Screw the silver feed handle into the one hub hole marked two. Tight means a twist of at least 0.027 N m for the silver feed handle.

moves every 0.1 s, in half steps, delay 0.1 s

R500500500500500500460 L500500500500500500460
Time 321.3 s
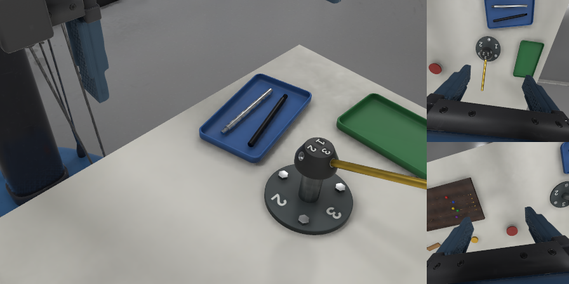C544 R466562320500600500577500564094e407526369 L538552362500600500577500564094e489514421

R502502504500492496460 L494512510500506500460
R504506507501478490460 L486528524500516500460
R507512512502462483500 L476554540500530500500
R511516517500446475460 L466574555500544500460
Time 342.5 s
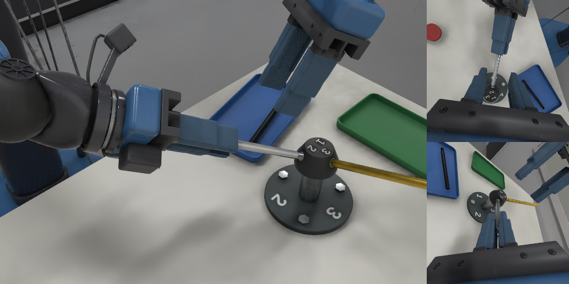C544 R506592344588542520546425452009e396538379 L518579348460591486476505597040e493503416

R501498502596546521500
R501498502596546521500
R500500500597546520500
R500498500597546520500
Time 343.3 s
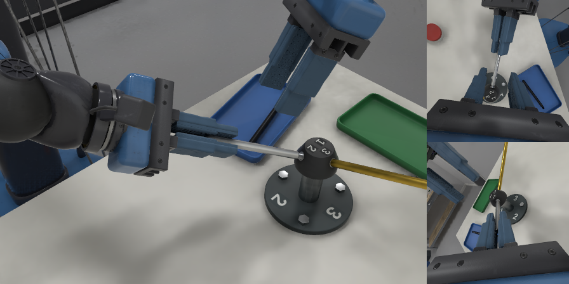C544 R506592344588542520490559420009e396538379 L518579348460590486476505597040e493503416

R500498500590542519508
R500498500557528513500
R500498500521510505500
R500500500505502502500
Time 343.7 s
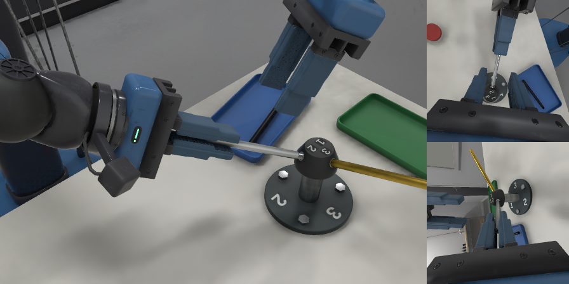C544 R506592344588542520466587465017e396538379 L518579348460590486476505597040e493503416

hold
hold
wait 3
R500498500459480491500
R500498500417460481500
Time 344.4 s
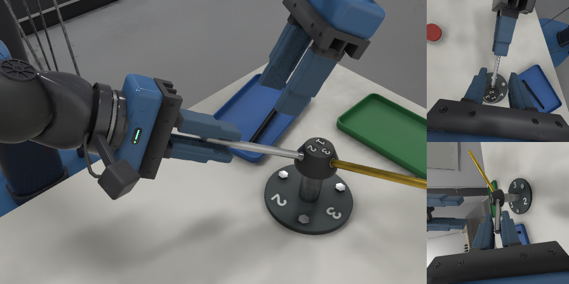C544 R506592344588542520465588466017e396538379 L518579348460590486476505597040e493503416

R500498500404454479500
R498500501404454479500
R499500503404454479500
R500500500404454479500
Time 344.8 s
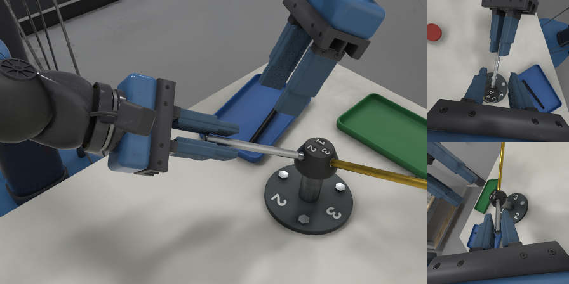C544 R506592344588542520497548412017e396538379 L518579348460590486476505597040e493503416

R500500500404454477500
R500498500404454477500
R498498501404454479500
R500498500404454479500
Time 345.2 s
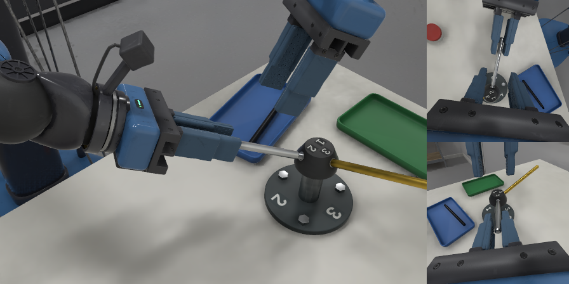C544 R506592344588542520532475409017e396538379 L518579348460590486476505597040e493503416

R500500500403454480500
R500500500402454478500
R498500501404454479500
R498500501404454479500
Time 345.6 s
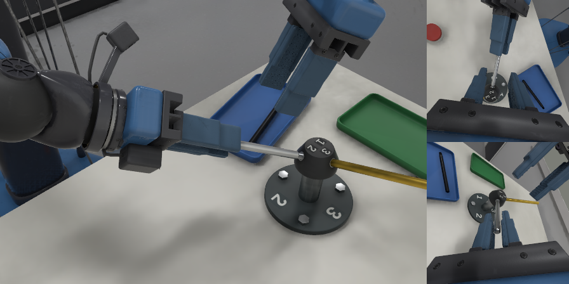C544 R506592344588542520547419465017e396538379 L518579348460590486476505597040e493503416

R500500500404454479500
R500500500404454479500
R500498500402454478500
R500498500402454478500
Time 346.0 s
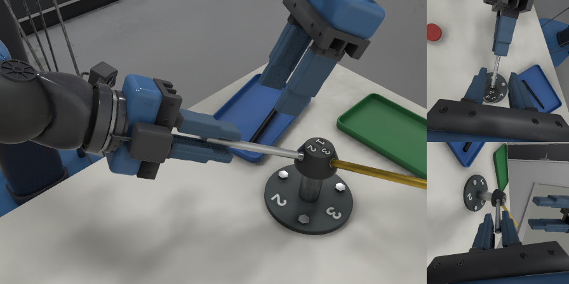C544 R506592344588542520531415544017e396538379 L518579348460591486476505597040e493503416

R501500502404454479500
R500500500404454479500
R500498500403454480500
R500498500403454480500
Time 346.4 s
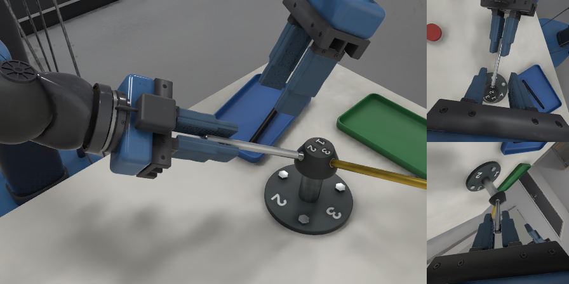C544 R506592344589542520494468594017e396538379 L518579348460590486476505597040e493503416

R498500501404454479500
R498500501404454479500
R500500500404454479500
R500498500404454479500
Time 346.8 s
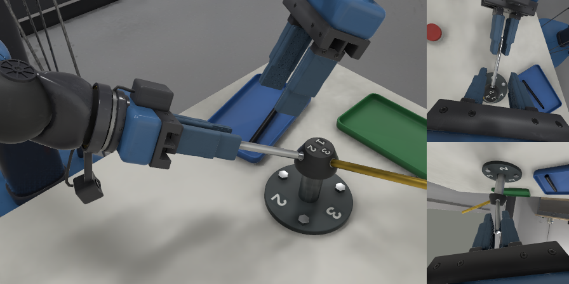C544 R506592344588542520462541583017e396538379 L518579348460590486476505597040e493503416

R500498500404454477500
R498500501409458479489
R500500500441474488500
R501498502478490496500
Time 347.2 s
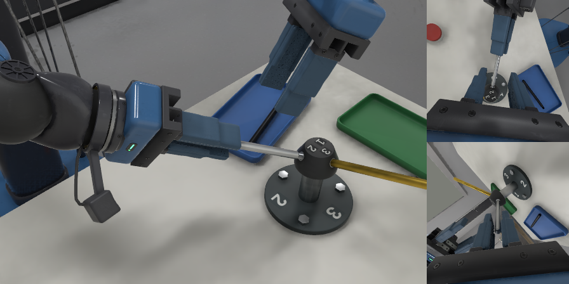C544 R506592344589542520454587519017e396538379 L518579348460590486476505597040e493503416

R500498500495496498500
R498500501
hold
hold
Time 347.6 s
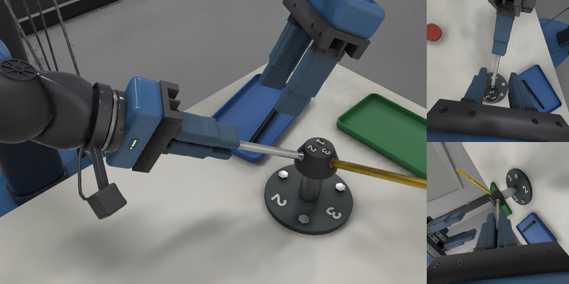C544 R506592344588542520455589508009e396538379 L518579348460590486476505597040e493503416

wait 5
R498498501
hold
hold
R498498501541520509500
R498498501582540517500
R498498501595546519500
R498498501596546521500
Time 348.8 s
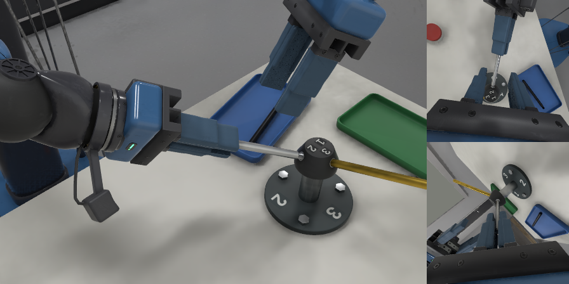C544 R506592344588542520453579541009e396538379 L519579348460590486476505597040e493503416

R498498501596546521500
R498498501597546520500
R498498501597546520500
R498498501596546521500
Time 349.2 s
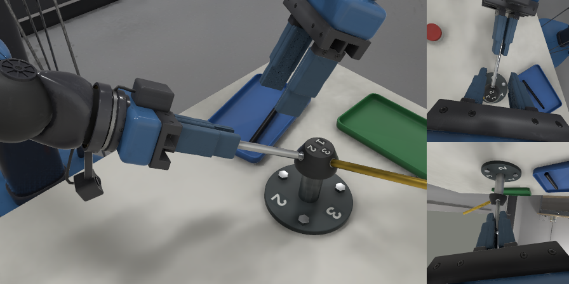C544 R506592344589542520470520593009e396538379 L519579348460590486476505597040e493503416

R498498501596546521500
R498498501597546520500
R498498501597546520500
R498498501597546520500
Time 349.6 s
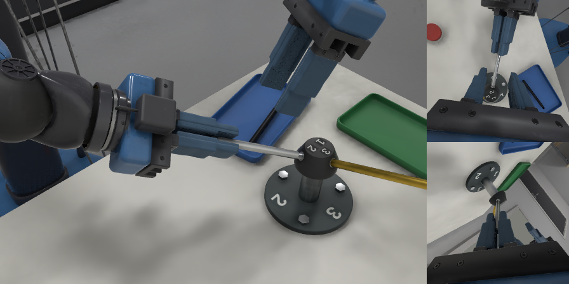C544 R506592344588542520506448585009e396538379 L519579348460590486476505597040e493503416

R498498501596546521500
R498498501596546521500
R498498501597546520500
R498498501597546520500
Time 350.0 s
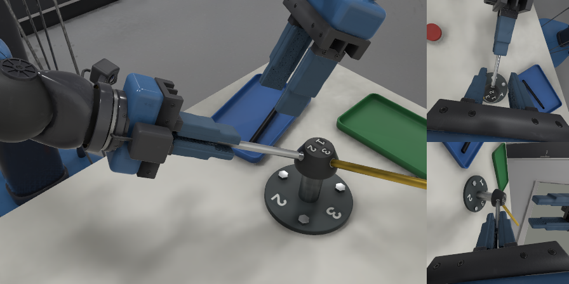C544 R506592344588542520538410521009e396538379 L519579348460590486476505597040e493503416

R498498501596546521500
R498498501596546521500
R498498501597546520500
R498498501597546520500
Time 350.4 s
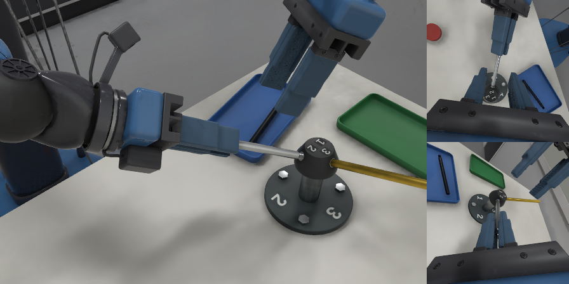C544 R506592344588542520546431443009e396538379 L519579348460590486476505597040e493503416

R498496501596546521500
R498496501596546521500
R498498501597546520500
R498498501597546520500
